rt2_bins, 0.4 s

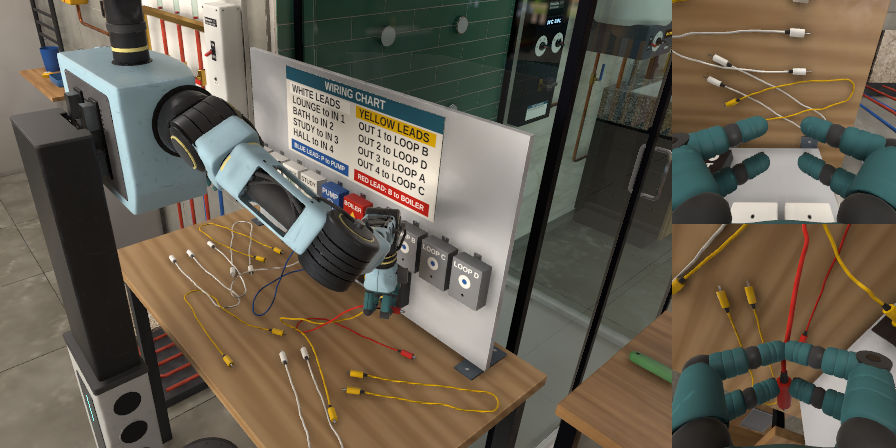R 388 -324 142, 4 -3 -100, 84 55 1, 0, tips 19 -5 109, 19 6 108, -19 11 107, -19 -11 107. L 353 337 203, 3 0 -100, 0 100 0, 24, tips 19 20 109, 19 -20 109, -19 -20 109, -19 20 109. Base. Camera -283 -987 884, 55 68 -49, 78 -63 1

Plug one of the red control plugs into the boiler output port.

0 121 137 217 128 127 185 255 128 128 128 128 128 128 128 128 128 128 128 128 128 128 128 128 128 128 199 128 128 128 128 128 128 128 128 128 128 128 128 128 128 128
